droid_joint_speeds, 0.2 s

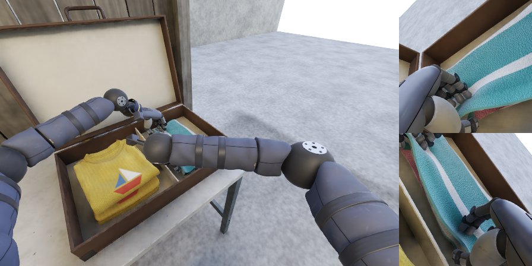R joints 82 -9 -91 86 44 -100 103, 488 155 37, 3 0 -100, 98 -18 3, 29, tips 15 25 124, 23 69 125, 7 68 125, -10 41 63, -21 39 59. L joints 69 55 -66 81 87 -56 -14, 635 304 39, 2 -3 -100, -82 58 -3, 31, tips 15 -23 124, 21 -69 125, 4 -70 125, -13 -69 122, -28 -70 110. Torso joints 557. Base. Head 12 40. Camera 133 17 498, 75 15 -64, 20 -98 0

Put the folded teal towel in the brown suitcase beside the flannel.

[0.00, -0.01, 0.00, 0.01, 0.00, -0.02, 0.01, 0.68, 0.000, 0.008, -0.002, -0.001, -0.005, -0.001, 0.000, 0.000, 0.000, 0.000, 0.001, 0.008, 0.000, 0.000, 0.000, -0.02, 0.05, 0.01, 0.05, 0.02, 0.00, 0.00, 0.64, 0.003, -0.016, 0.000, 0.000, 0.000, 0.000, 0.000, 0.000, 0.000, 0.000, 0.000, 0.000, 0.002, -0.008, 0.001, 0.000, 0.000, 0.000, 0.00, 0.00, 0.00]
